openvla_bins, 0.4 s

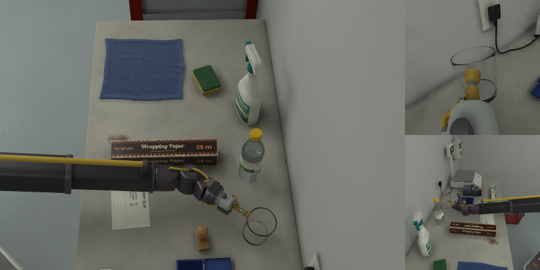R 123 213 1518, 83 47 -29, -55 68 -48, 0. Camera 1457, 3 -57 -82

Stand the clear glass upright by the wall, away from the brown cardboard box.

124 132 139 128 128 128 0
